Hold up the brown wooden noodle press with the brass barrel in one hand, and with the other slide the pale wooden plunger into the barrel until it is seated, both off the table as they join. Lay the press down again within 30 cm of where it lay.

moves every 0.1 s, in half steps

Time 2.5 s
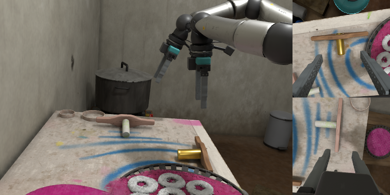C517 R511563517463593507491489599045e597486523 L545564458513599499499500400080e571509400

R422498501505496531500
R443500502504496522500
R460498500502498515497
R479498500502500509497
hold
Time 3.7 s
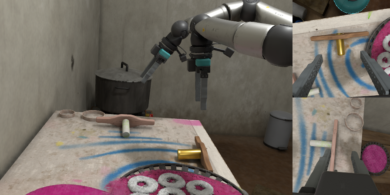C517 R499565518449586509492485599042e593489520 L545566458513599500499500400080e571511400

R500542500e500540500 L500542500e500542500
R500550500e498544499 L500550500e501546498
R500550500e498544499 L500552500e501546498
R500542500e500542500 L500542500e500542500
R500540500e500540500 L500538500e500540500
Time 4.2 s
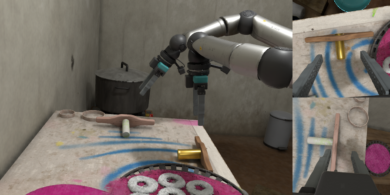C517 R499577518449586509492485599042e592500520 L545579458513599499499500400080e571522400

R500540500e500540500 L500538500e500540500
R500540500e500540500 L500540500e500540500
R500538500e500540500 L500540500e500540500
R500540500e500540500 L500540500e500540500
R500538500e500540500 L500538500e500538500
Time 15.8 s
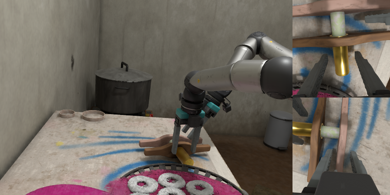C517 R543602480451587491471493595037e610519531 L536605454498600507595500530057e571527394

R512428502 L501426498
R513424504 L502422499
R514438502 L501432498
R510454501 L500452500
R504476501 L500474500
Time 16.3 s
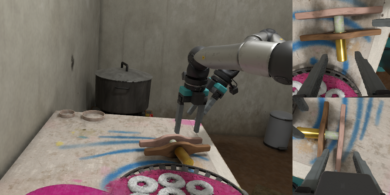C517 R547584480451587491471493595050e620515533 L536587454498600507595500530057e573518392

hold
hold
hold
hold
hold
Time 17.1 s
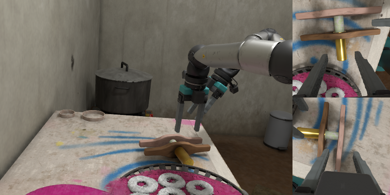C517 R547584480452587491471493595050e620515533 L537586454498600507595500530057e573518392

done
